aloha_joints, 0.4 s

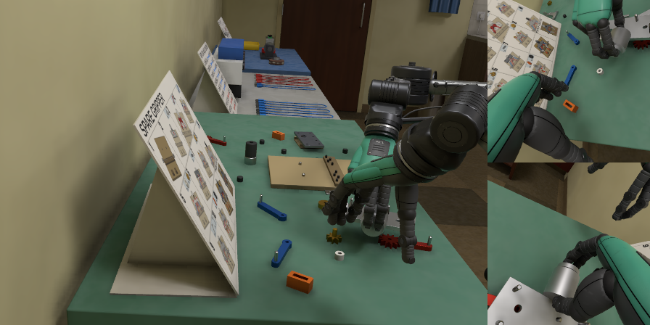R joints 98 29 -82 99 87 -59 1, 499 65 75, -1 0 -100, 35 94 0, 43, tips 15 18 124, 23 76 126, 6 76 125, -10 42 56, -22 42 51. L joints 77 58 -44 94 97 -82 -30, 553 243 132, 0 -1 -100, -49 87 -1, 96, tips 15 12 123, 21 -106 124, 4 -106 125, -13 -107 122, -28 -104 102. Torso joints 180. Base. Camera 751 840 446, -2 -94 -35, -100 0 5
[1.336, 1.011, -0.768, 1.635, 1.692, -1.436, -0.520, 1.00, 0.015, 0.012, 0.123, 0.021, -0.106, 0.124, 0.004, -0.106, 0.125, -0.013, -0.107, 0.122, -0.028, -0.104, 0.102, 1.706, 0.499, -1.437, 1.730, 1.522, -1.034, 0.010, 0.45, 0.015, 0.018, 0.124, 0.023, 0.076, 0.126, 0.006, 0.076, 0.125, -0.010, 0.042, 0.056, -0.022, 0.042, 0.051, 0.180, 0.000, 0.000, 0.000]

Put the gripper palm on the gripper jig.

[1.333, 1.012, -0.769, 1.636, 1.691, -1.433, -0.522, 1.00, 0.015, 0.012, 0.123, 0.021, -0.106, 0.124, 0.004, -0.106, 0.125, -0.013, -0.107, 0.122, -0.028, -0.104, 0.102, 1.719, 0.761, -1.444, 1.820, 1.419, -1.052, 0.230, 0.30, 0.019, 0.060, 0.108, 0.022, 0.052, 0.119, 0.005, 0.054, 0.117, -0.011, 0.042, 0.056, -0.021, 0.041, 0.052, 0.181, 0.000, 0.000, 0.000]
